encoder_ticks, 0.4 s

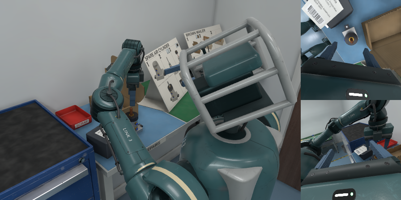R joints 44 38 17 133 -72 83 3, 328 -165 1136, 34 93 -12, 94 -34 1, 110. L joints 113 -10 -87 49 -75 102 -68, 492 -93 1020, 6 0 -100, 77 -64 5, 81. Torso joints 253. Base. Camera -176 521 1493, 60 -65 -47, -73 -68 1
2552,2476,2238,3564,1231,2989,2080,110,3337,1931,1060,2604,1197,3211,1272,81,253,0,0,2048

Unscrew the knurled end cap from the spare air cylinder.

2552,2476,2238,3563,1231,2989,2080,110,3314,1911,1062,2559,1201,3228,1159,81,253,0,0,2048
